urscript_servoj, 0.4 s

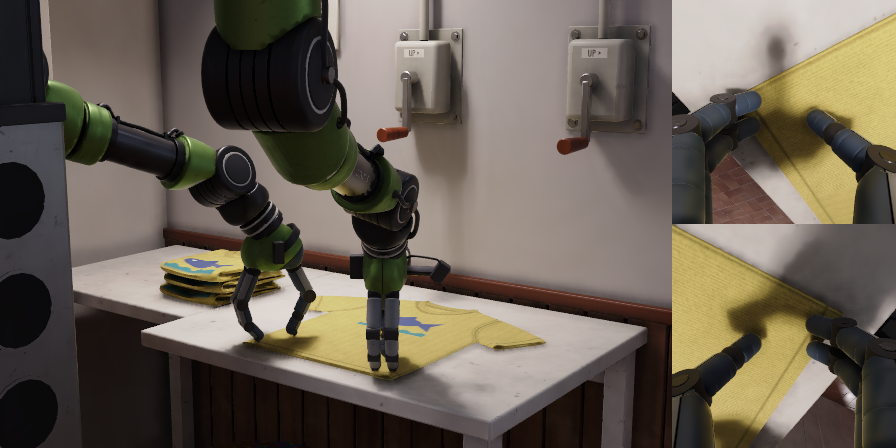R joints -18 -4 73 17 -32 155, 447 -84 24, 0 0 -100, -85 -53 0, 36, tips 0 -27 145, 12 25 147, -12 25 147. L joints -12 -5 75 24 -34 144, 447 118 23, 0 0 -100, 85 -53 0, 36, tips 0 27 145, 12 -26 146, -12 -26 146. Torso joints 816. Base. Camera -561 -830 431, 76 62 -18, 63 -77 -1
servoj([-0.3175, -0.0620, 1.2794, 0.2921, -0.5553, 2.7004]) # right
rq_move(183) # right
set_thumb([0.000, -0.027, 0.145]) # right
set_index([0.012, 0.025, 0.147]) # right
set_middle([-0.012, 0.025, 0.147]) # right
servoj([-0.2083, -0.0879, 1.3050, 0.4119, -0.5878, 2.5193]) # left
rq_move(182) # left
set_thumb([0.000, 0.027, 0.145]) # left
set_index([0.012, -0.026, 0.146]) # left
set_middle([-0.012, -0.026, 0.146]) # left
set_torso([0.816])
set_base([0.000, 0.000, 0.0000])

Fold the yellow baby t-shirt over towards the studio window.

servoj([-0.3181, -0.0544, 1.2554, 0.2987, -0.5400, 2.6930]) # right
set_thumb([0.000, -0.027, 0.146]) # right
set_index([0.012, 0.026, 0.147]) # right
set_middle([-0.012, 0.026, 0.147]) # right
servoj([-0.2078, -0.0791, 1.2758, 0.4253, -0.5697, 2.5033]) # left
set_thumb([0.000, 0.027, 0.146]) # left
set_index([0.012, -0.026, 0.147]) # left
set_middle([-0.012, -0.026, 0.147]) # left
set_base([0.000, 0.000, -0.0001])
